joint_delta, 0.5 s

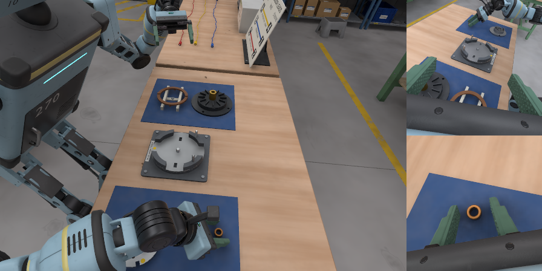R joints 84 43 -53 92 -116 53 -1, 664 -200 18, 56 45 -69, 63 -78 0, 46. L joints 33 44 46 132 -64 92 -26, 355 327 232, 43 -83 -36, -90 -44 -4, 110. Torso joints 344. Camera 666 -481 606, -16 70 -70, 96 27 6

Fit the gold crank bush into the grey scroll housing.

R499501500501499499501460
